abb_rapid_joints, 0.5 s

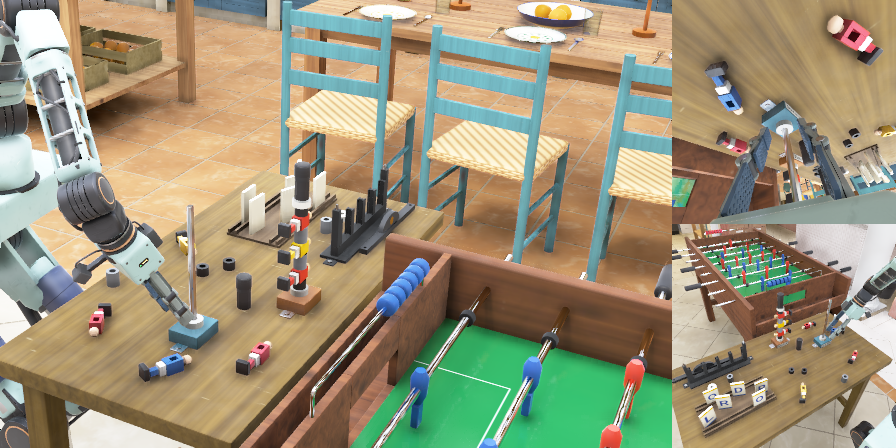R joints 33 40 -5 97 41 56 -125, 520 -183 74, 25 45 -86, -87 49 0, 48. Torso joints 255. Base. Camera 1251 -1414 931, -30 85 -44, 93 36 4
MoveAbsJ [32.6,39.6,-4.7,96.9,41.5,56.0,-124.6], vmax, fine, tool0;
g_MoveTo 48.2;
Set_torso [254.7];
Set_base [0.0,0.0,0.0];

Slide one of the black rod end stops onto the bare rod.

MoveAbsJ [30.1,27.0,-5.0,113.6,42.2,53.5,-128.5], vmax, fine, tool0;
Set_base [0.1,-0.1,0.0];
